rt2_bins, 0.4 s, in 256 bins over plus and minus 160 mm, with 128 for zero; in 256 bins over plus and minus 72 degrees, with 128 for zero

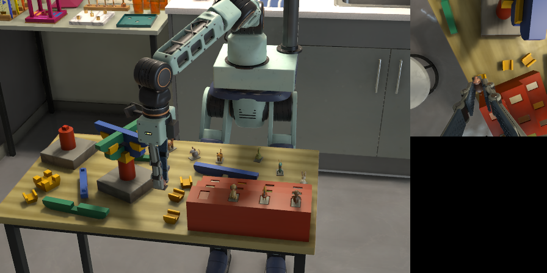R 685 -134 133, 0 -1 -100, -99 16 0, 18. Base. Camera 1847 224 927, -85 -18 -49, -19 98 -3

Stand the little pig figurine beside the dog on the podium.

0 130 161 135 128 128 71 255 128 128 128
